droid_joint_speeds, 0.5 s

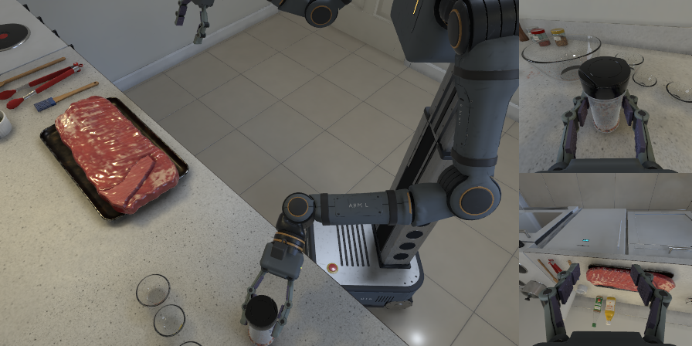R joints 39 5 83 13 -98 140, 662 -211 209, 39 15 -91, -64 75 -16, 85. L joints -13 29 94 -43 -70 93, 433 568 72, 32 88 -34, 94 -35 0, 50. Torso joints 875. Camera 430 802 817, 2 -63 -78, -100 -2 0

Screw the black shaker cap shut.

[0.00, 0.00, 0.00, 0.00, 0.00, 0.00, 0.19, 0.00, 0.00, 0.00, 0.00, 0.00, 0.00, 0.17, 0.000]
